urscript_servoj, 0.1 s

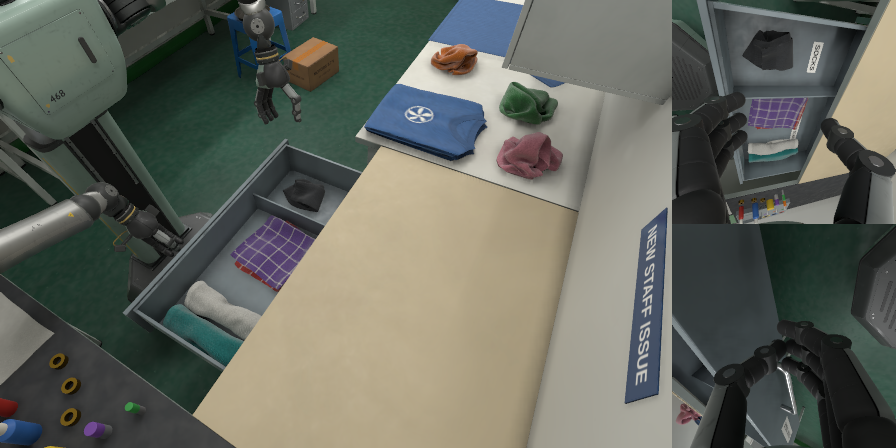R joints 66 41 -132 133 -8 -73 -47, 318 -114 707, 47 14 -87, -88 8 -46, 0, tips 0 -6 145, 23 3 146, 0 8 147, -23 3 146. L joints 121 71 -119 125 -66 3 -34, 483 296 952, 26 -20 -95, 97 5 25, 79, tips 0 49 145, 23 -47 147, 0 -47 147, -23 -48 147. Torso joints 694. Base. Camera 1054 -358 1592, -32 49 -81, 87 49 -4
servoj([1.1540, 0.7136, -2.3012, 2.3189, -0.1310, -1.2736, -0.8226]) # right
rq_move(255) # right
set_thumb([0.000, -0.006, 0.145]) # right
set_index([0.023, 0.003, 0.146]) # right
set_middle([0.000, 0.008, 0.147]) # right
set_ring([-0.023, 0.003, 0.146]) # right
servoj([2.1063, 1.2317, -2.0729, 2.1842, -1.1598, 0.0514, -0.6014]) # left
rq_move(95) # left
set_thumb([0.000, 0.049, 0.145]) # left
set_index([0.023, -0.047, 0.147]) # left
set_middle([0.000, -0.047, 0.147]) # left
set_ring([-0.023, -0.048, 0.147]) # left
set_torso([0.694])
set_base([0.000, 0.000, 0.0000])

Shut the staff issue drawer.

servoj([1.2383, 0.6163, -2.5001, 2.2988, 0.1959, -1.2804, -0.9608]) # right
set_thumb([0.000, -0.002, 0.143]) # right
set_middle([0.000, 0.006, 0.146]) # right
set_ring([-0.023, 0.002, 0.146]) # right
servoj([2.1091, 1.2323, -2.0715, 2.1860, -1.1627, 0.0535, -0.5998]) # left
rq_move(94) # left
set_thumb([0.000, 0.050, 0.145]) # left
set_index([0.023, -0.048, 0.147]) # left
set_middle([0.000, -0.048, 0.147]) # left
set_torso([0.692])
set_base([0.000, 0.000, -0.0001])
